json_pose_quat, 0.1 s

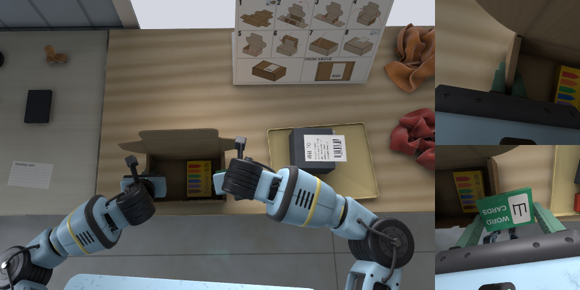R 543 -89 120, 15 2 -99, 18 -98 0, 88. L 586 149 34, 54 2 -84, 2 -100 -1, 9. Base. Camera 390 -44 1023, 27 0 -96, -1 -100 0
{"right": {"position": [0.543, -0.089, 0.120], "rotation": [0.004, -0.993, -0.090, -0.074], "gripper": 0.088}, "left": {"position": [0.586, 0.149, 0.034], "rotation": [0.009, -0.960, -0.009, -0.279], "gripper": 0.009}, "base": [0.000, 0.000, 0.000]}

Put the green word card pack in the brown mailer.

{"right": {"position": [0.552, -0.037, 0.119], "rotation": [-0.001, -0.997, -0.011, -0.074], "gripper": 0.085}, "left": {"position": [0.586, 0.149, 0.033], "rotation": [0.011, -0.960, -0.008, -0.278], "gripper": 0.006}}
